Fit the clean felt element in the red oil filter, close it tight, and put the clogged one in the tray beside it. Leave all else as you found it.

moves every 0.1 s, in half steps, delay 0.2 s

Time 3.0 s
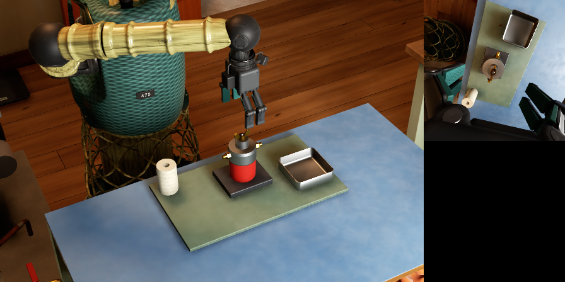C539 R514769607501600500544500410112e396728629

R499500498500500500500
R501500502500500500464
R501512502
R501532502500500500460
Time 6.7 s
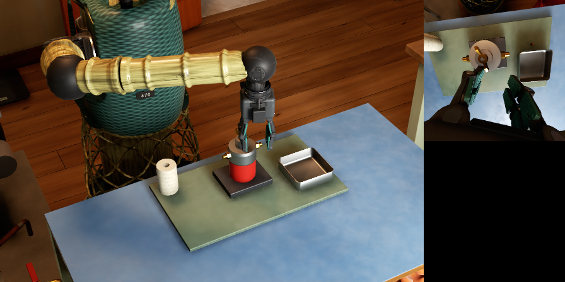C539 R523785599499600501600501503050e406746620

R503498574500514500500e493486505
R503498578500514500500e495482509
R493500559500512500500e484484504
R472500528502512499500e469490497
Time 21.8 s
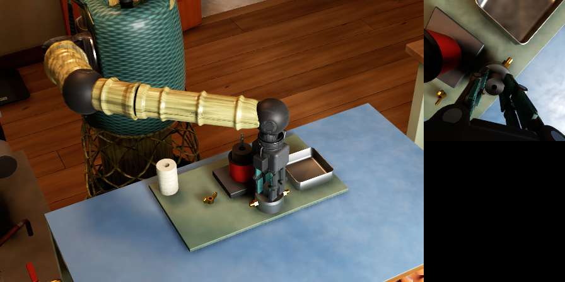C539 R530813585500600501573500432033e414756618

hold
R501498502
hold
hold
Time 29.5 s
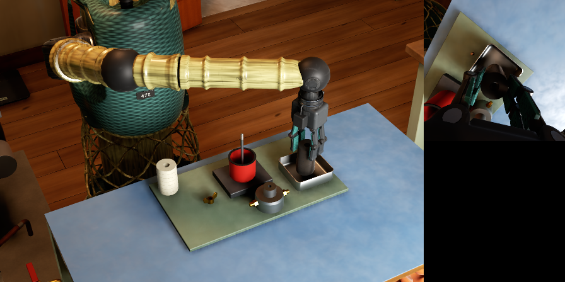C539 R556804612500600501573501432048e438750632

hold
hold
R501506502500500500528
hold
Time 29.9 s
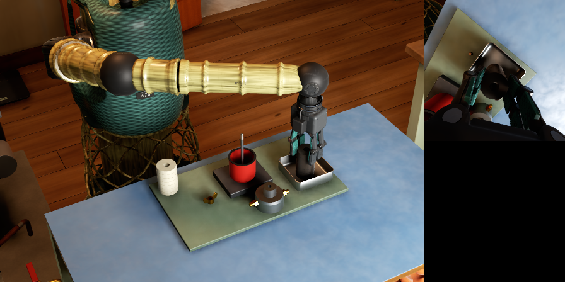C539 R556806612500600501573500431048e437752630

hold
hold
hold
hold
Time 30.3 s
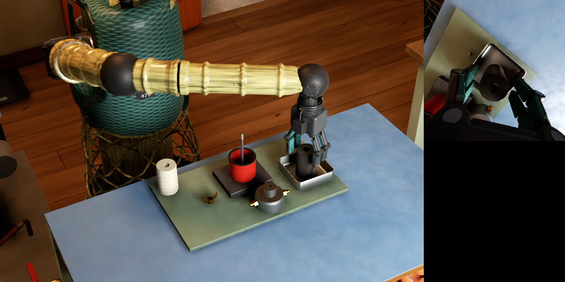C539 R556807612500600501573500431076e437752630

hold
R500472500500504500500
R500444500500510500500
R499416503498514501500e506466521
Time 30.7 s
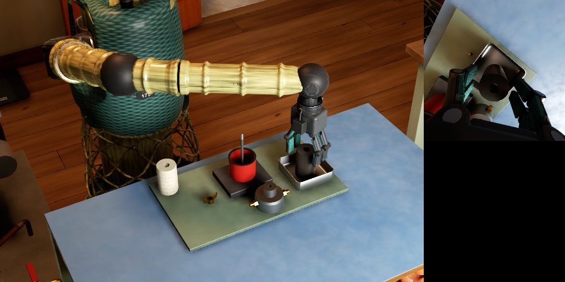C539 R556807612500600501573500431076e437752630

R494406500498518501503
R475406497500524500500
R451416496500528500505
R422444492500528500500e425460484
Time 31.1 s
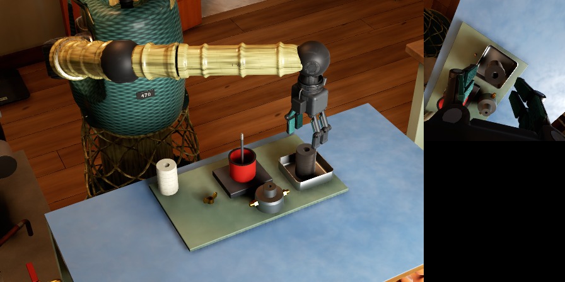C539 R555789612500600500564500423078e438745635

R403474489500528500500e400470469
R395494485502530499500e391474468
R393498486503530501505e391474474
R395500490501528502500e395480479
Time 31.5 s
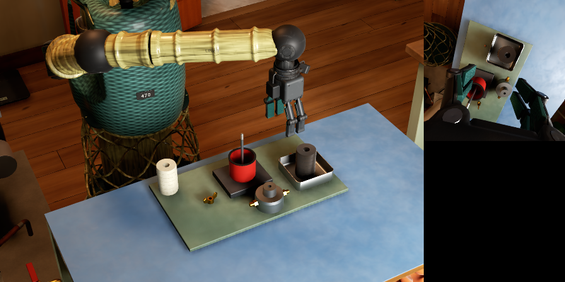C539 R538779610501600500546499411081e423736632

R394500488501526502503e395482483
R394500488503526501500e397484489
R392500489503528501503e396486494
R394500488501528502500e398488497
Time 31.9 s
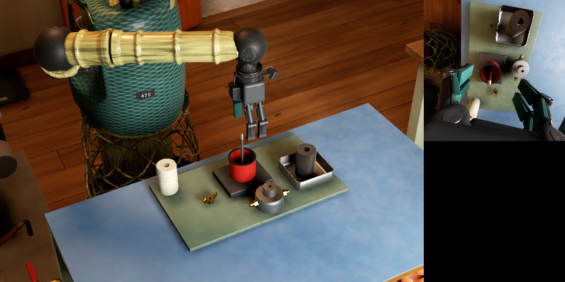C539 R515779607501600500526499404089e399730628

R394500488501528502503e399490501
R394500488501528502500e399492505
R394500488501528502500e400496509
R396504487501528502503e404498512
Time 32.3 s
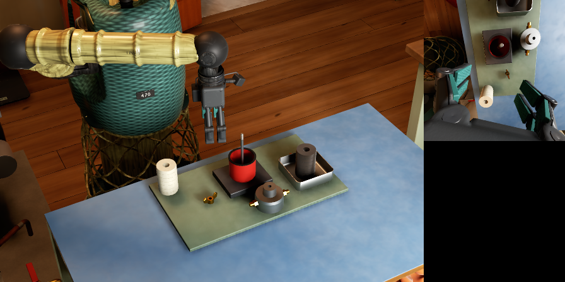C539 R492779605501600500505500400095e376727627

R398512486501528502505e404502514
R410536490501528502500e416512510
R431564493501528502500e434520502
R461584494501522502500e461524494
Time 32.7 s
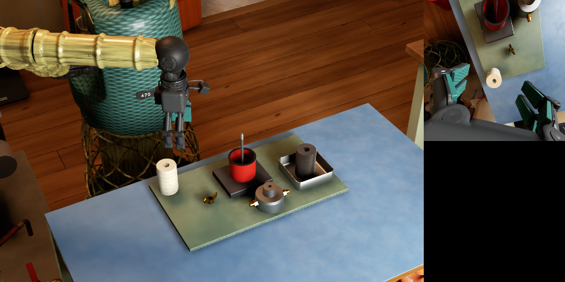C539 R470781602501600499484500401100e355727629

R486586497501516502500e484524487
R497570499500510500500
R501548502500506500500
R501524502
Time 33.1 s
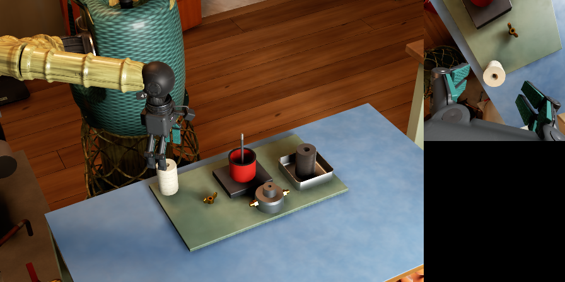C539 R462796601500600500470500405100e345732628

hold
hold
hold
hold
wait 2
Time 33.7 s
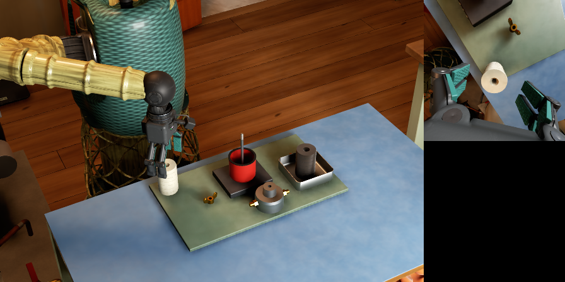C539 R462802601500600500468500405100e345733627

R501498502
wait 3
R502512499500500500486
R504522499500500500478
R506526498
R504520499e503514490
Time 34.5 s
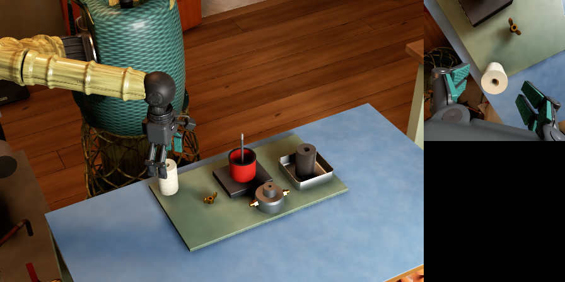C539 R463804601500600500468500405096e346733627

R503510501e500510494
R500504500
hold
R501500502500500500468
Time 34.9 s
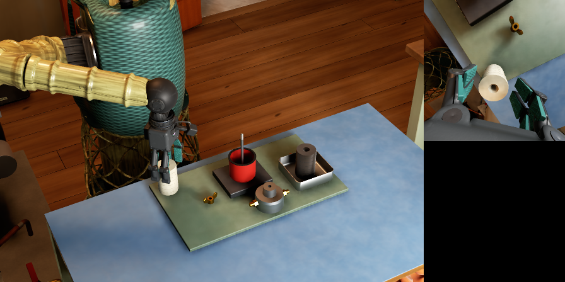C539 R463807601500600500468500405078e346735626

hold
hold
hold
hold
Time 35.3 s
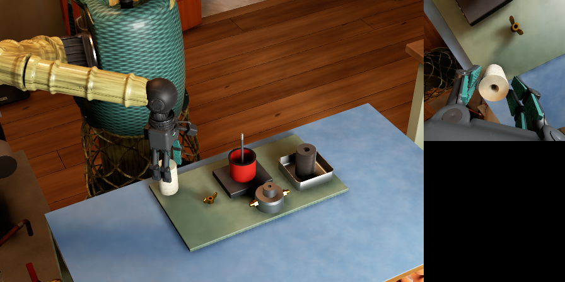C539 R463808601500600500468500405054e346735626

R500500500500500500494
hold
hold
hold
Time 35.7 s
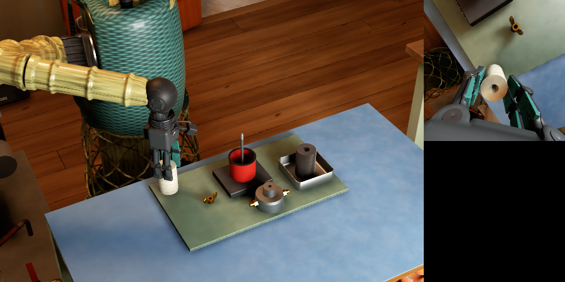C539 R463807601500600500468500405047e346735626

R500500500500500500531
hold
hold
hold
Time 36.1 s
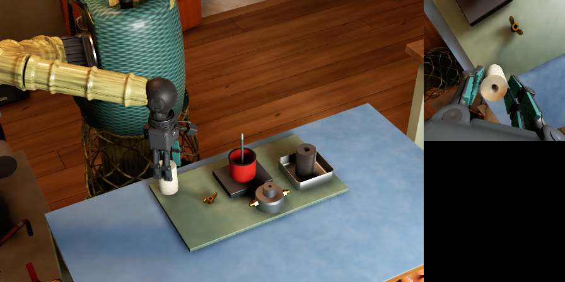C539 R463807601501600500468500405062e346735626

R501490502500500500513
R501474502
R501464502500500500512
R502466499
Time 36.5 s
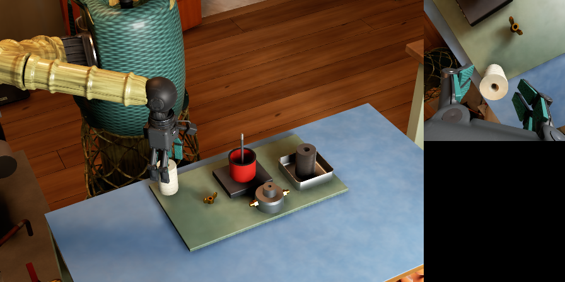C539 R463806601501600500468500405091e346735626

R501476497
R500488500
hold
hold
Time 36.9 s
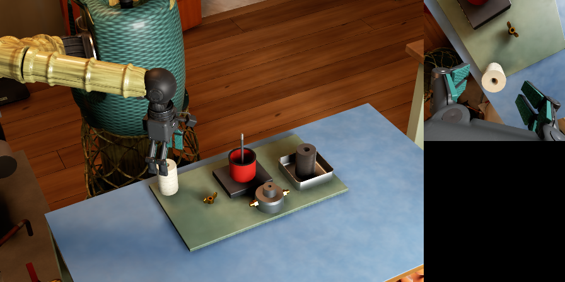C539 R463800601501600500467500405100e346732628

hold
R500516500500500500487e499512492
R500532500500500500478e500518489
R502538499e501516491
R502530499e502510493
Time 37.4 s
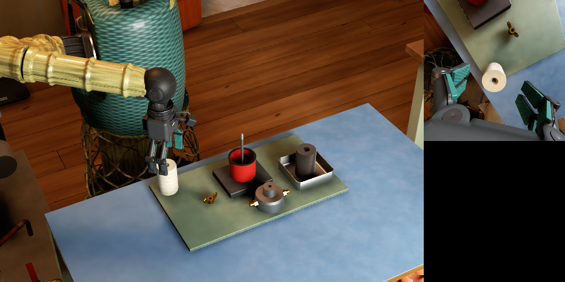C539 R463801601501600500468500405096e346733627

R501516502
hold
hold
R500500500500500500468
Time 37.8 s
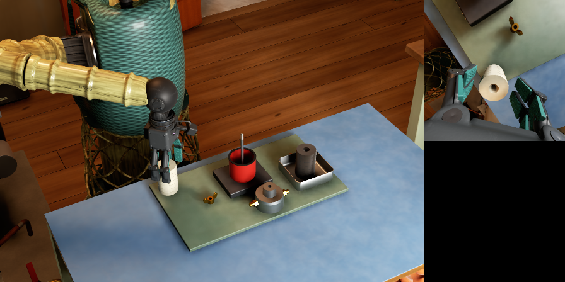C539 R463807601500600500467500405078e346735626

hold
hold
hold
hold
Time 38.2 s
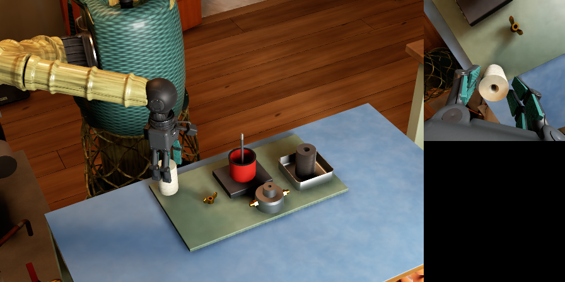C539 R463808601501600500467500405055e346735626

hold
hold
R501500502500500500497
hold
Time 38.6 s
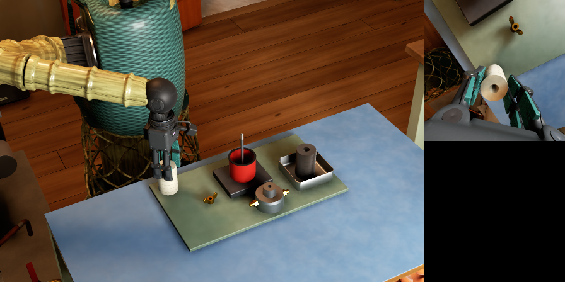C539 R463807601501600500467500405048e346735626

R501486502500498500500
R500460500500494500500
R500428500500488500500e498482512
R501404502500478500500e501480513
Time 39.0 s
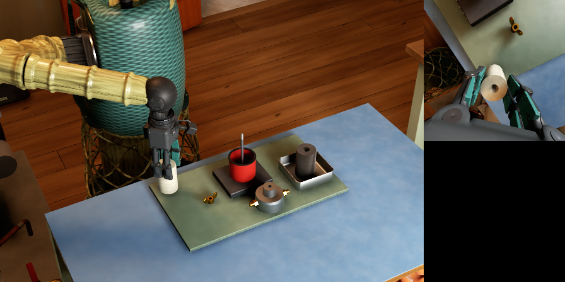C539 R463805601501600500469500405047e346735626

R501394502500470500500e504478516
R501390502500468500500e507476517
R507394502500468500500e516476513
R516400502500466500500e525476509
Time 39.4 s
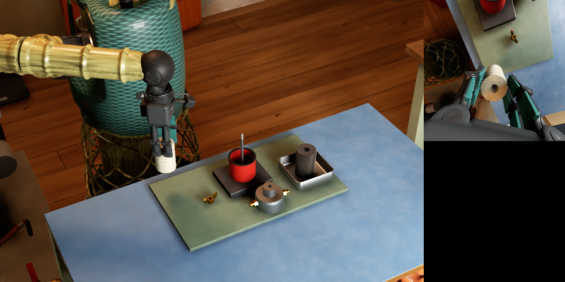C539 R463785601501600500486500401047e346730629

R532416505501462502500e540480504
R548436507501462502500e553484498
R564460509500462500500e564492494
R575478511500462500500e574498490
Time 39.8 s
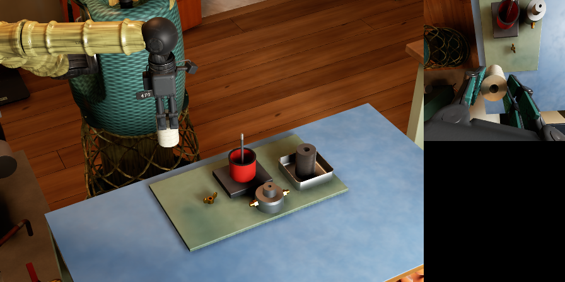C539 R468765602501600501512500401046e351726631

R584492512500462500500e581502487
R591498512498464501500e584504489
R594502515497464499500e587508492
R594504515499462498500e588510495
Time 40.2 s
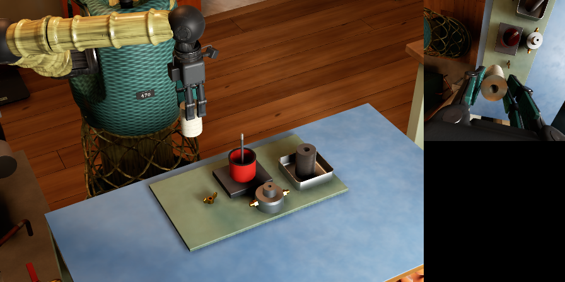C539 R484760604500600501540501408046e367725629

R591504513500462500500e589512497
R591502513500464500500e588512500
R575508511499470498500
R546520508499480498500
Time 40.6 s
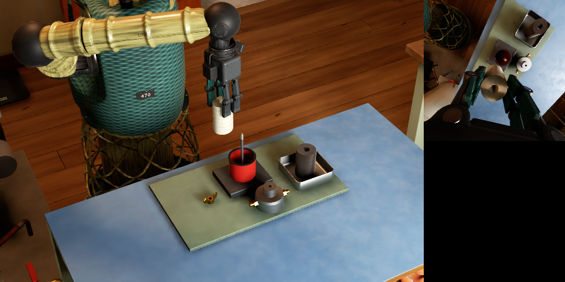C539 R504761607499600501563501423046e386727628

R520522503499490498500
hold
hold
hold
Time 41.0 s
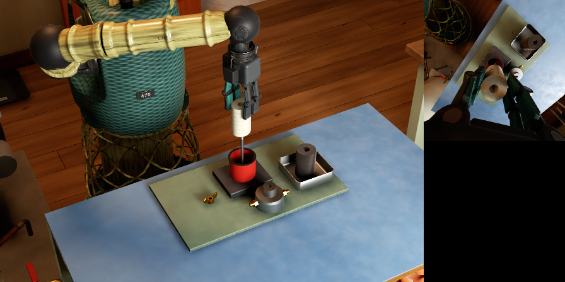C539 R513764608500600501573501432046e397729628

hold
R500500500
R501502502
R501510502
R503520501
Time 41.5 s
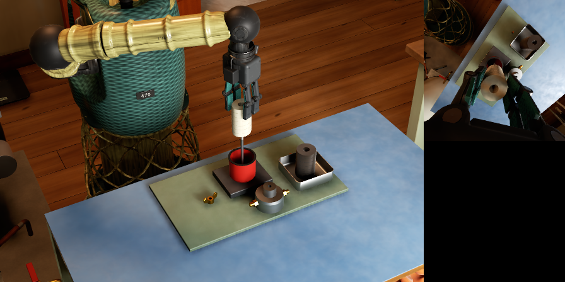C539 R513764608500600500573500432046e397729628

R502526499
R500530500e496516489
R500544500e494522485
R500560500e493524483
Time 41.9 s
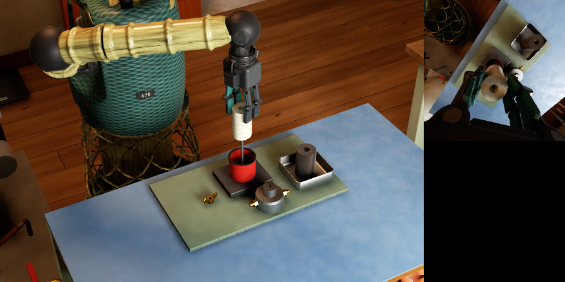C539 R514768608500600500573500432047e397730627

R500568500e493526481
R500572500e493528481
R500574500e495528483
R502572499e495528483
